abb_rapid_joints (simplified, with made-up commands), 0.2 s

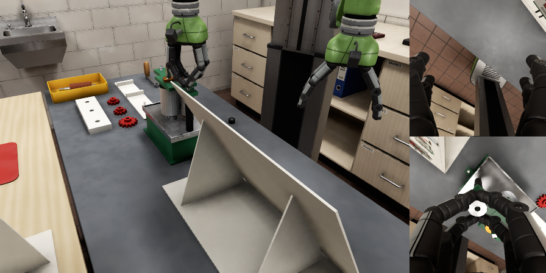R joints -23 23 69 11 134 129 -135, 578 13 1073, 0 0 -100, 38 -93 0, 0, tips 19 -7 146, 18 5 146, -18 6 145, -18 -5 146. L joints 20 -20 82 54 110 160 -162, 455 337 1059, 0 0 -100, 32 -95 0, 126, tips 18 74 147, 18 -74 147, -18 -74 147, -18 74 147. Torso joints 823. Base. Camera 1094 508 1345, -65 -56 -52, -65 76 -1
T_ROB_R: MoveAbsJ [-22.9,22.9,68.6,11.1,134.0,128.6,-135.3], v10, fine, tool0;
T_ROB_R: g_MoveTo 0.0;
T_ROB_R: Set_thumb [18.9,-6.6,146.2];
T_ROB_R: Set_index [18.4,4.6,146.4];
T_ROB_R: Set_middle [-18.4,6.1,145.5];
T_ROB_R: Set_ring [-18.4,-5.5,145.7];
T_ROB_L: MoveAbsJ [20.5,-19.7,82.3,54.4,109.7,159.7,-162.2], v10, fine, tool0;
T_ROB_L: g_MoveTo 126.1;
T_ROB_L: Set_thumb [18.4,74.0,146.6];
T_ROB_L: Set_index [18.4,-74.1,146.5];
T_ROB_L: Set_middle [-18.4,-74.1,146.5];
T_ROB_L: Set_ring [-18.4,74.1,146.5];
Set_torso [823.3];
Set_base [0.0,0.0,0.0];

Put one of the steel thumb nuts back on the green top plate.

T_ROB_R: MoveAbsJ [-22.9,22.7,67.9,11.5,134.5,127.8,-134.8], v30, fine, tool0;
T_ROB_R: Set_thumb [18.8,2.3,142.3];
T_ROB_R: Set_index [18.4,-9.9,139.4];
T_ROB_R: Set_middle [-18.4,-5.7,139.6];
T_ROB_R: Set_ring [-18.4,7.2,139.8];
T_ROB_L: MoveAbsJ [20.5,-19.7,82.2,54.5,109.7,159.7,-162.2], v10, fine, tool0;
